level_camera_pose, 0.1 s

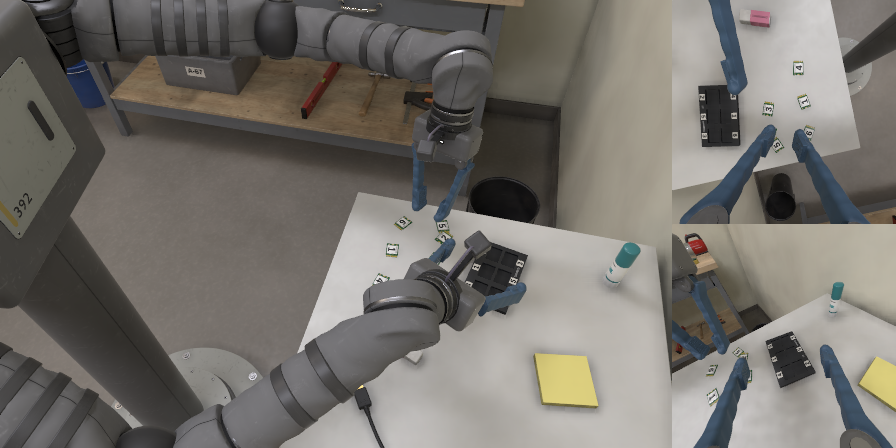R 187 650 441, 56 55 62, 73 2 -68, 109. L 130 659 584, -11 97 -19, -77 4 64, 28. Camera 1592, -4 77 64, 100 5 0
R547663360556555562573502432109 L532665396489597481423504564028

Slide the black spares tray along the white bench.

R550670361558554561572500431109 L537672393488598488429500571028
